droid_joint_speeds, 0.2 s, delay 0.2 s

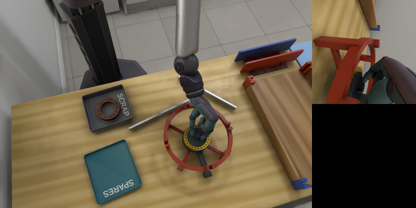R joints -36 79 -38 87 21 -23 -29, 696 3 81, 38 -66 -65, 87 50 -1, 10, tips 15 30 124, 15 65 125, 7 45 63, -10 42 56, -22 41 51. Torso joints 871. Camera 783 -243 807, -33 25 -91, 61 79 0

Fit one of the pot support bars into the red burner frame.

[0.09, -0.38, 0.10, 0.20, -0.22, 0.09, 0.04, 0.80, 0.000, 0.000, 0.000, 0.000, 0.000, 0.000, 0.000, -0.002, 0.017, 0.000, -0.003, 0.021, 0.000, -0.003, 0.008, 0.000]
